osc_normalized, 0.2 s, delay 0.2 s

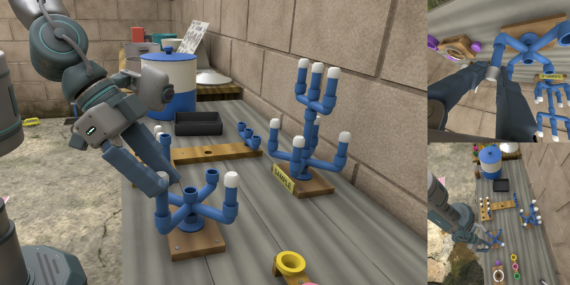R 301 -716 152, 41 -51 -76, 79 61 1, 22. Camera 100 -1097 401, 56 73 -40, 80 -60 2

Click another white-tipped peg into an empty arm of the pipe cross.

[-0.001, -0.001, -0.062, 0.000, 0.000, 0.000, 1.00]
